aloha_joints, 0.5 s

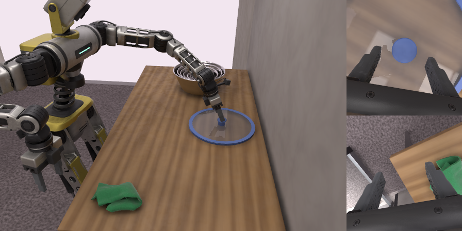R joints 91 113 -97 128 -94 86 -163, 232 -448 157, 0 0 -100, 4 100 0, 64. L joints 83 24 -105 59 -108 62 69, 632 216 66, 34 16 -93, 42 -91 0, 70. Torso joints 438. Base. Camera 771 -956 767, -25 82 -52, 96 29 0
[1.441, 0.413, -1.830, 1.022, -1.886, 1.078, 1.200, 0.64, 1.595, 1.979, -1.689, 2.240, -1.639, 1.505, -2.839, 0.58, 0.438, 0.000, 0.000, 0.000]

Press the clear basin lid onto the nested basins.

[1.359, 0.337, -1.821, 0.832, -1.871, 1.001, 1.111, 0.64, 1.595, 1.979, -1.689, 2.241, -1.639, 1.504, -2.839, 0.58, 0.438, 0.000, 0.000, 0.000]
